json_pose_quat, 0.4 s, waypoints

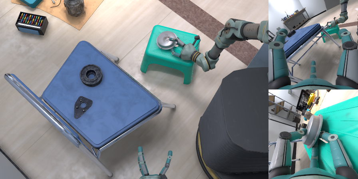R 369 -560 229, 69 -68 -25, -17 18 -97, 14, tips 0 -26 145, 7 7 143, -3 9 141. L 541 98 473, -1 -100 -7, -100 1 1, 142, tips 0 82 147, 71 -41 147, -71 -41 147. Camera 622 384 1878, -2 -38 -92, -100 4 0
{"right": {"position": [0.369, -0.560, 0.229], "rotation": [0.237, -0.301, 0.732, -0.563], "gripper": 0.014, "thumb": [0.000, -0.026, 0.145], "index": [0.007, 0.007, 0.143], "middle": [-0.003, 0.009, 0.141]}, "left": {"position": [0.541, 0.098, 0.473], "rotation": [0.487, 0.516, -0.519, 0.477], "gripper": 0.142, "thumb": [0.000, 0.082, 0.147], "index": [0.071, -0.041, 0.147], "middle": [-0.071, -0.041, 0.147]}}

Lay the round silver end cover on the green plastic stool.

{"right": {"position": [0.369, -0.560, 0.230], "rotation": [0.235, -0.302, 0.733, -0.562], "gripper": 0.000, "thumb": [-0.001, -0.021, 0.139], "index": [0.004, -0.001, 0.138], "middle": [-0.003, 0.005, 0.139]}, "left": {"rotation": [0.487, 0.515, -0.519, 0.477]}}
